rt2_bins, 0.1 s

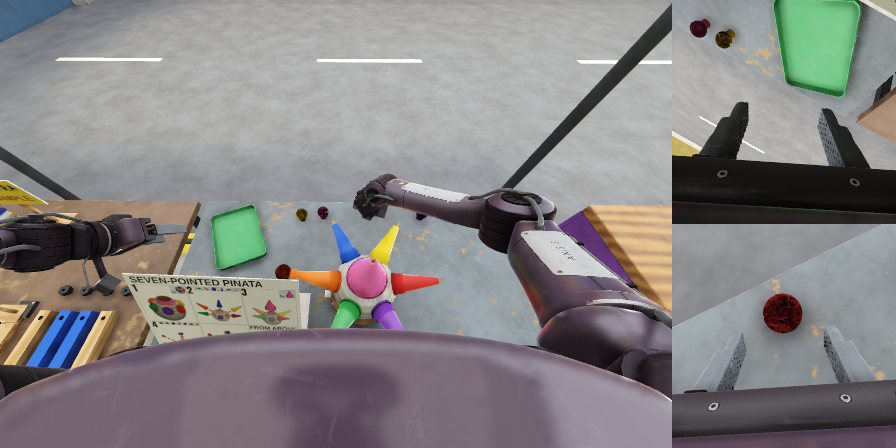R 631 -138 870, 53 -22 -82, -39 -92 0, 70. L 395 404 1087, 55 -26 -80, -14 91 -39, 62. Base. Head 0 57. Camera 124 2 1558, 54 0 -84, 0 -100 0

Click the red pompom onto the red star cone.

0 135 125 121 128 128 128 94 128 128 128 128 128 128 111 128 128 128 128 128
